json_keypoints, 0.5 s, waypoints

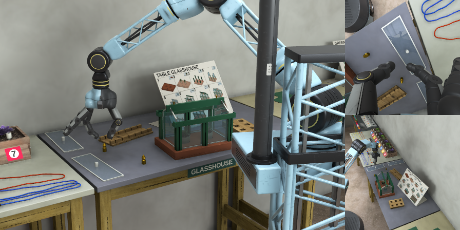R 440 656 130, 0 3 -100, 10 99 3, 28, tips 0 -31 175, 30 125 157, 0 20 177, -30 124 157. Base. Camera -1418 648 792, 94 -13 -31, -14 -99 -1
{"arm": {"points": [440.2, 652.6, 250.1, 437.9, 632.3, 129.4, 442.8, 680.1, 130.9], "thumb": [0.0, -31.2, 175.3], "index": [30.3, 124.5, 157.1], "middle": [0.0, 20.2, 176.8], "ring": [-30.3, 124.4, 157.3]}, "base": [0.0, 0.0, 0.000]}

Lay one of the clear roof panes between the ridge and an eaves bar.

{"arm": {"points": [431.2, 674.8, 193.2, 430.7, 666.9, 72.8, 431.8, 691.7, 73.7], "thumb": [0.0, -16.8, 171.4], "index": [30.3, 121.3, 159.4], "middle": [0.0, 2.8, 170.5], "ring": [-30.3, 121.7, 159.6]}}
